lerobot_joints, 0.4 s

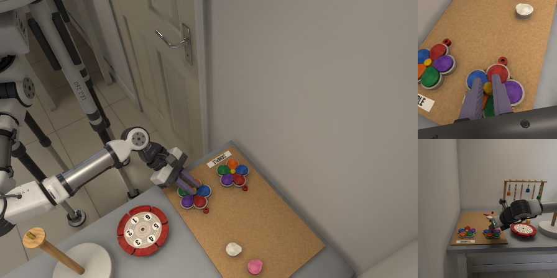R joints 17 84 -97 126 -143 72 75, 623 392 49, 53 50 -68, 69 -73 1, 15. Torso joints 567. Base. Camera 1039 288 867, -55 21 -81, 38 92 -2
{"j1.pos": 16.6, "j2.pos": 84.3, "j3.pos": -96.6, "j4.pos": 125.9, "j5.pos": -143.4, "j6.pos": 71.9, "j7.pos": 74.6, "grip.pos": 13, "t1.pos": 566.7, "forward.pos": 0.0, "left.pos": 0.0, "turn_left.pos": 0.0}

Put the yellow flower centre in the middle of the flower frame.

{"j1.pos": 16.7, "j2.pos": 83.4, "j3.pos": -97.8, "j4.pos": 125.8, "j5.pos": -144.9, "j6.pos": 71.6, "j7.pos": 74.9, "grip.pos": 9, "t1.pos": 566.7, "forward.pos": 0.0, "left.pos": 0.0, "turn_left.pos": 0.0}
